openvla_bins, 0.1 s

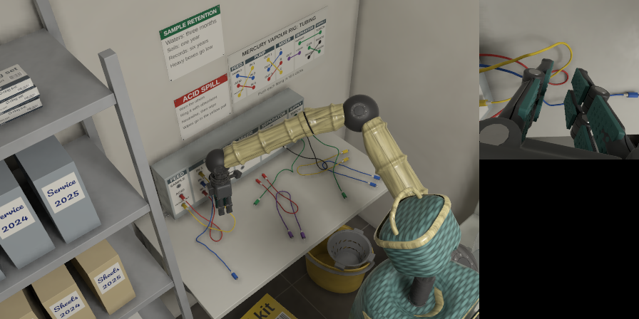R -58 172 1802, 5 71 70, 33 65 -69, 26. Base. Camera 1539, -7 -70 -71

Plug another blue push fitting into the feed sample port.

129 133 127 127 117 117 60 128 128 128
